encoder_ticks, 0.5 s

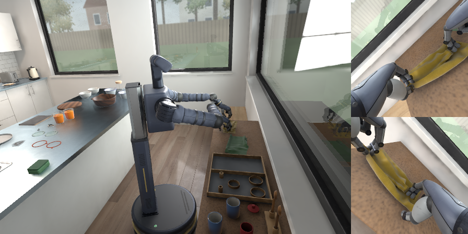R joints 70 -4 -89 77 33 -90 94, 548 112 18, -1 0 -100, 98 -22 -1, 43, tips 15 18 125, 23 76 126, 6 76 125, -10 40 66, -21 39 60. L joints 50 51 -52 84 74 -47 -11, 637 278 37, 11 -7 -99, -84 53 -13, 0, tips 16 -43 122, 24 -56 124, 6 -55 124, -10 -43 56, -22 -42 51. Torso joints 649. Base. Camera -25 -1355 768, 12 92 -37, 99 -15 -7
2839,2005,1035,2922,2428,1024,3120,43,15,18,125,23,76,126,6,76,125,-10,40,66,-21,39,60,2614,2629,1454,3003,2886,1509,1922,0,16,-43,122,24,-56,124,6,-55,124,-10,-43,56,-22,-42,51,649,0,0,2048

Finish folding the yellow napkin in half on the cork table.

2841,2016,1027,2958,2409,1005,3139,21,16,30,123,23,68,125,6,68,124,-10,40,66,-21,39,58,2614,2629,1454,3003,2886,1509,1922,0,16,-48,121,23,-52,123,6,-52,123,-11,-42,56,-21,-41,51,649,0,0,2048
